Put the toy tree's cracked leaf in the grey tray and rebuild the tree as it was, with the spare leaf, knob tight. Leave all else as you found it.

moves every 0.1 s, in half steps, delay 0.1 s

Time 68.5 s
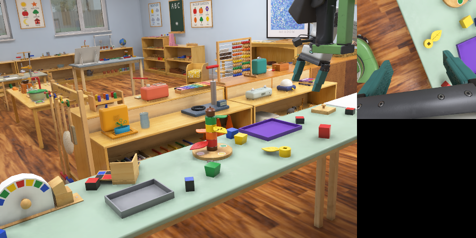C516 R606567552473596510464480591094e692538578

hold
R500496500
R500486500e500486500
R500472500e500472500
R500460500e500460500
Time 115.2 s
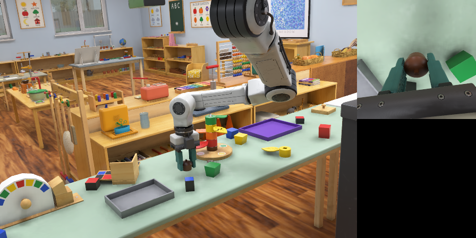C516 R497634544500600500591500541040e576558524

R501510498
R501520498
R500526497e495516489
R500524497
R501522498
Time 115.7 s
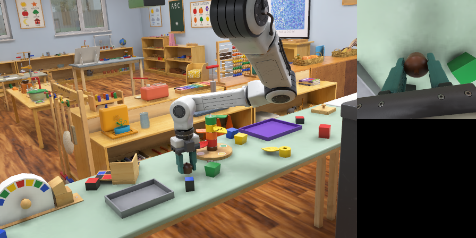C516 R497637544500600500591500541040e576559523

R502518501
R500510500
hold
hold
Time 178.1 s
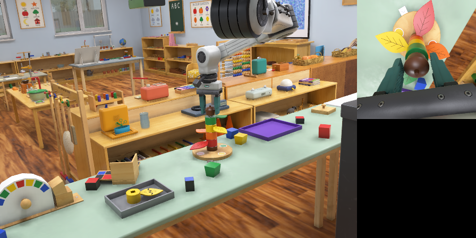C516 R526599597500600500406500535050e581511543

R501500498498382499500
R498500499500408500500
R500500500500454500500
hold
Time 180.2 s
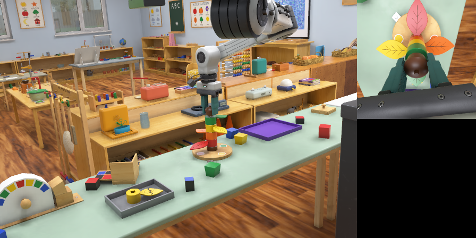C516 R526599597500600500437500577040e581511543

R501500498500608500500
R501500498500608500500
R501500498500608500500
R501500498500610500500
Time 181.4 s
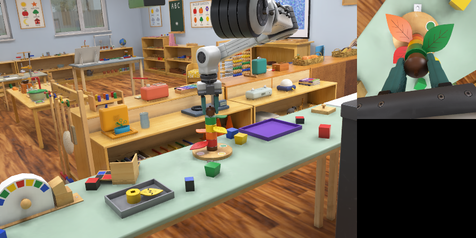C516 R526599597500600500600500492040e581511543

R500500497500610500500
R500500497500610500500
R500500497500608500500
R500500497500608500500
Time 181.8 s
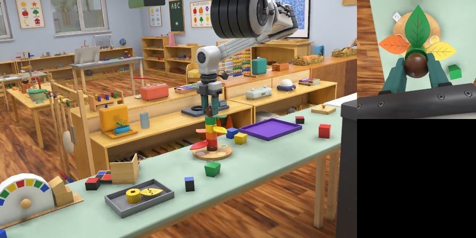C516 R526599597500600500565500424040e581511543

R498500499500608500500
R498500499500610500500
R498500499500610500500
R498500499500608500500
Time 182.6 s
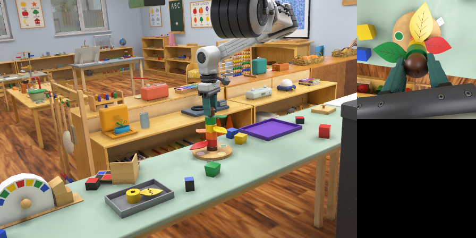C516 R526599597500600500440500420040e581510543

R498500499500500500500
hold
hold
hold
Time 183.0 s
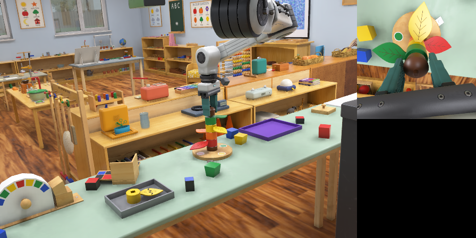C516 R526599597500600500439500421050e581510543

hold
hold
R502498501500456500500
R502498501500414500500
R500498500500394500500
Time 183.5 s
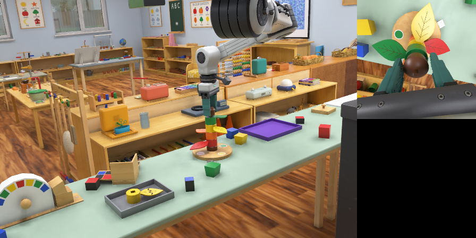C516 R526599597500600500456500410050e581510543

R500500500500392500500
R500500500500390500500
R501500498500390500500
R501500498500390500500
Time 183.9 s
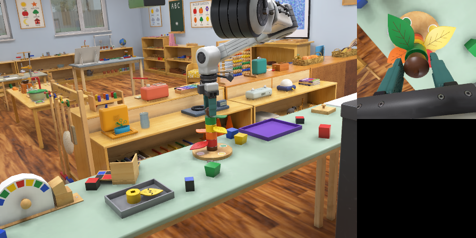C516 R526599597500600500532500405050e581510543

R500500500500392500500
R500498500500392500500
R498498499500390500500
R500498500500390500500
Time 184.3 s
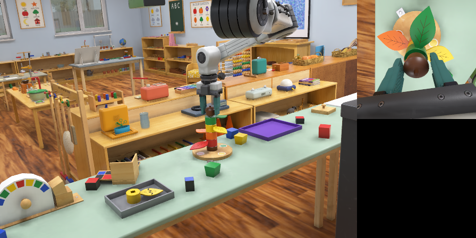C516 R526599597500600500589500455050e581511543

R500500500500392500500
R500500500500392500500
R500500500500390500500
R500500500500390500500
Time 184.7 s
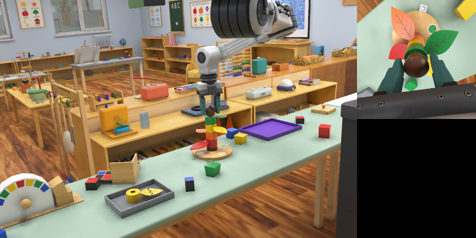C516 R526599597500600500595500531050e581511543

R500498500500392500500
R500498500500392500500
R500498500500390500500
R500500500500390500500
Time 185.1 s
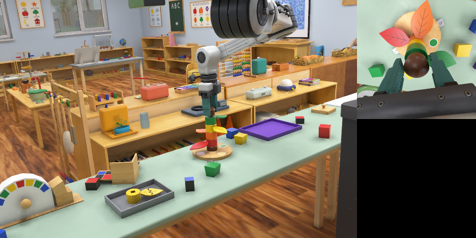C516 R526599597500600500546500589050e581511543

R500500500500392500500
R501500498500392500500
R501500498500390500500
R500500500500390500500
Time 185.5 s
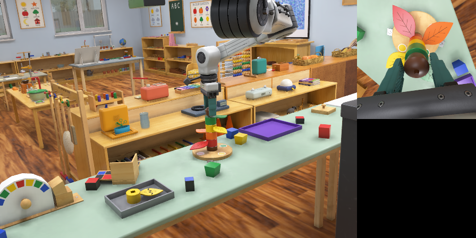C516 R526599597500600500470500595050e581511543

R498498499500392500500
R498498499500392500500
R500498500500390500500
R500500500500390500500
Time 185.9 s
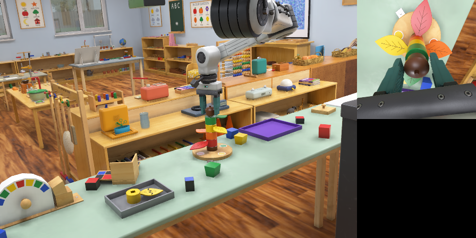C516 R526599597500600500412500547050e581511543

R500500500500392500500
R500500500500392500500
R500500500500398500500
R500500500500434500500
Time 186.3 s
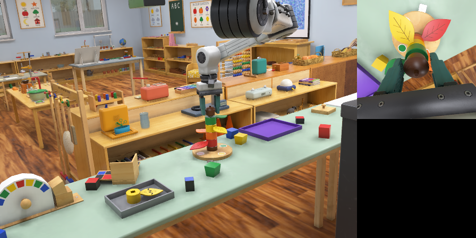C516 R526599597500600500404500472050e581511543

R501498498500474500500
hold
R500498500501500498460
R500500500501500498460
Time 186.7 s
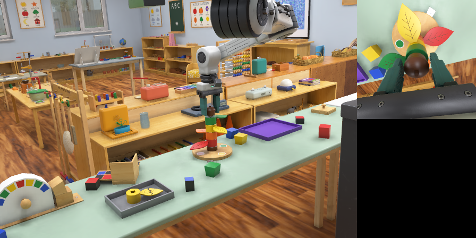C516 R526599597500600500412500453050e581511543

R500500500500500500460
hold
hold
R498500499500500500460
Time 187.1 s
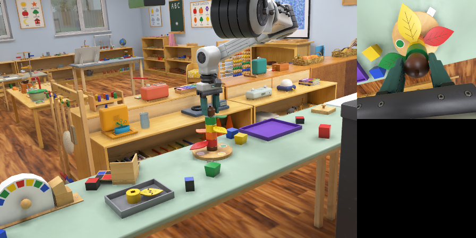C516 R526599597500600500412500453041e581511543

R500500500500500500490
R500500500500500500490
R500500500500508500490
R500500500500544500500e501508498
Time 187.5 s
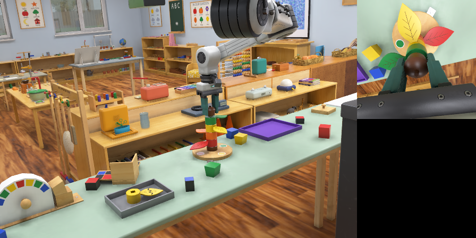C516 R526599597500600500412500453039e581511543

R500500500500582500500
R500500500500604500500
R500500500500608500500
R500500500500610500500
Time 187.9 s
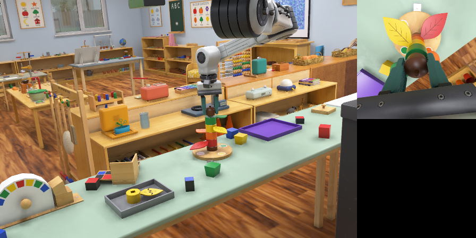C516 R526599597500600500400500509039e581512543

R500500500500610500500
R500500500502608501500
R500500500502608501500
R500500500500610500500
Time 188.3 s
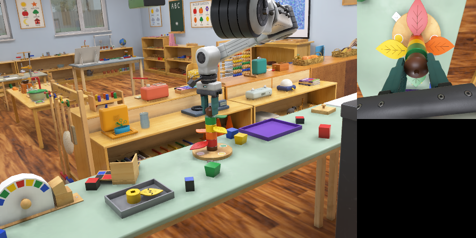C516 R526599597500600500436500576039e581511543

R500500500502610501500
R500500500502608501500
R501500498500608500500
R501500498502610501500
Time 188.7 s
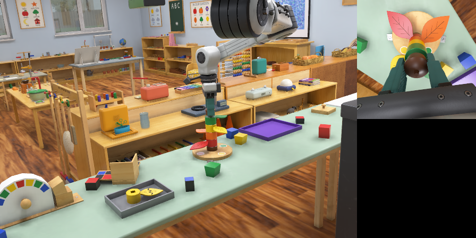C516 R526599597500600499508501600039e581511543

R501500498502610501500
R501500498500608500500
R501500498500608500500e500506500
R501500498500610500500
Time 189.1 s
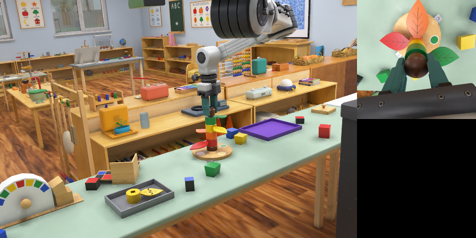C516 R526599597500600500576500566039e581511543

R501500498500610500500
R501500498500608500500
R500500497500608500500
R500500497500610500500
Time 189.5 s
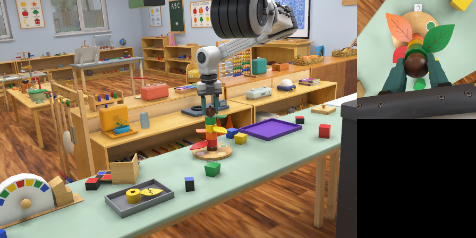C516 R526599597500600500600500494039e581511543

R500500497500610500500
R500500497500608500500
R500500497500608500500
R500500497500608500500
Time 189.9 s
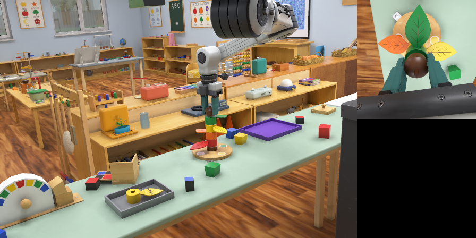C516 R526599597500600500566500425039e581511543

R500500497500610500500
R500500497500610500500e500504500
R498500499500608500500
R498500499500608500500
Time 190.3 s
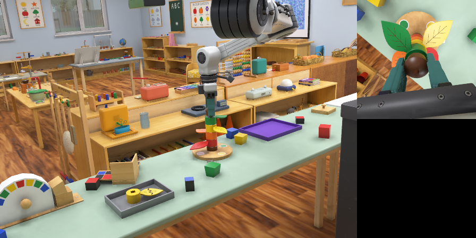C516 R526599597500600500494500400039e581511543

R498500499500602500500
R498500499500566500500
R498500499500526500511
hold
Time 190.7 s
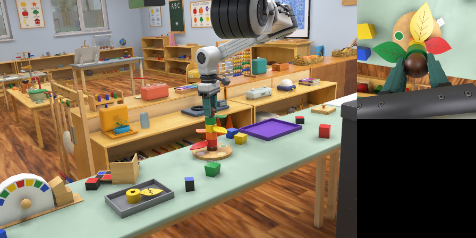C516 R526599597500600500441500419039e581511543

hold
hold
hold
hold
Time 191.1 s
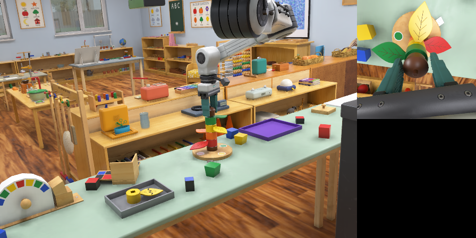C516 R526600597500600500440500420050e581511543

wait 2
R502498501500458500500
R500498500500414500500
R500498500500394500500
R500500500500392500500
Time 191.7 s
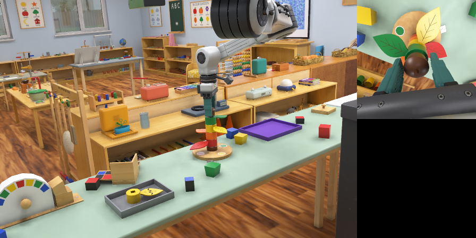C516 R526599597500600500475500403050e581511543

R501500498500390500500
R501500498500390500500
R500498500500392500500
R500500500500392500500
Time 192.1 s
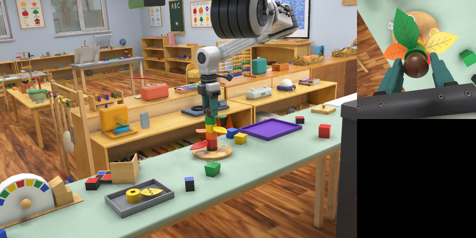C516 R526599597500600500550500414050e581511543

R500500500500392500500
R500500500501392498500
R500498500501390498500
R498498499500390500500
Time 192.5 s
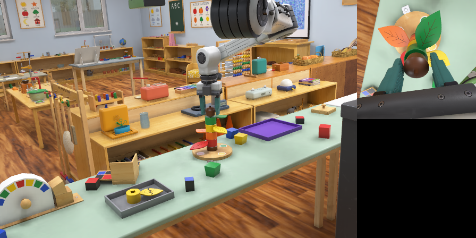C516 R526599597500600500596500473050e581511543

R500500500500392500500
R500500500500392500500
R501500498500392500500
R501498498500392500500
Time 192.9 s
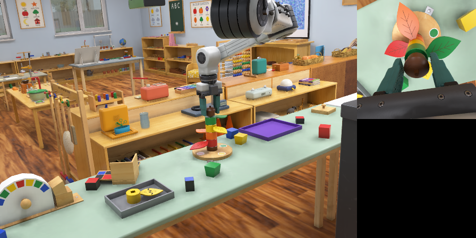C516 R526599597500600500587500549050e581511543

R500498500500390500500
R500498500500390500500
R500500500500392500500
R500500500500392500500
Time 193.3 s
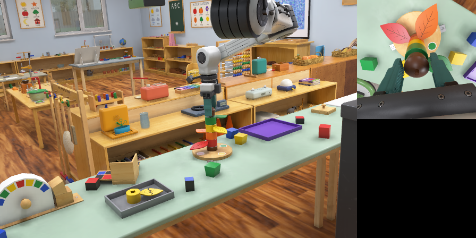C516 R526599597500600500528500596050e581511543

R500500500501392498500
R498500499501392498500
R500498500500390500500
R500498500498390499500
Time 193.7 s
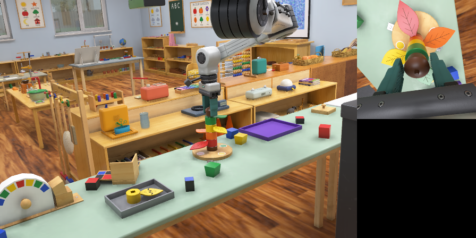C516 R526599597500600500452500588050e581511543

R500500500498392499500
R498500499500392500500
R501500498500392500500
R503498500500392500500
